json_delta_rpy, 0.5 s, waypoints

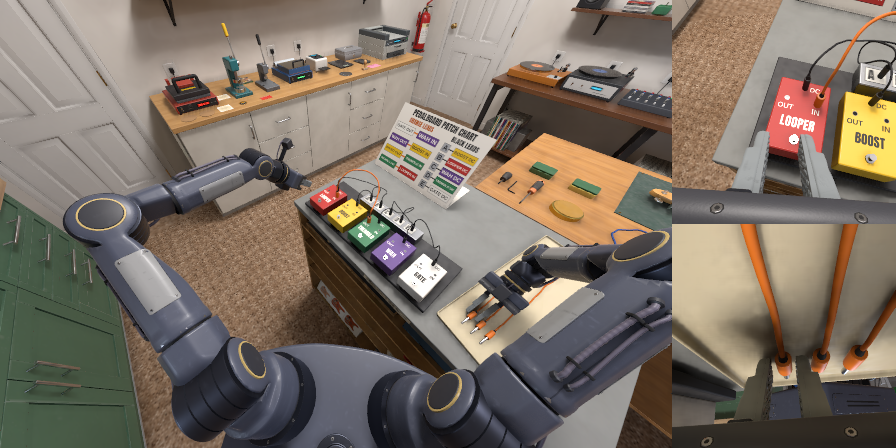R 319 -364 21, -43 56 -71, -80 -60 1, 20. L 652 195 180, 60 -38 -71, -54 -84 0, 25. Base. Camera 50 9 688, 64 8 -77, 12 -99 0

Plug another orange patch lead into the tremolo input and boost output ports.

{"right": {"position": {"x": -0.2, "y": 0.1, "z": -0.5}, "rotation": {"roll": -0.1, "pitch": -0.1, "yaw": 0.0}, "grip": 0.00}, "left": {"position": {"x": -0.2, "y": 0.2, "z": 0.1}, "rotation": {"roll": -0.1, "pitch": 0.0, "yaw": 0.0}}, "base": {"forward": 0.2, "left": 0.1, "turn_left": 0.0}}
